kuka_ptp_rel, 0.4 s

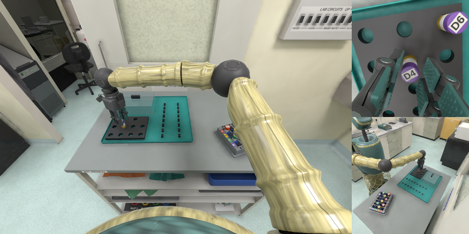R joints 104 -12 82 80 105 82 14, 593 399 73, 0 0 -100, 97 -25 0, 29. Torso joints 558. Head 11 42. Camera 133 16 554, 73 14 -66, 19 -98 0

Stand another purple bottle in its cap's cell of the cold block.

PTP_REL {A1 -0.04, A2 -0.02, A3 -0.02, A4 -0.05, A5 0.02, A6 0.00, A7 -0.03}
GRIP(16.4)
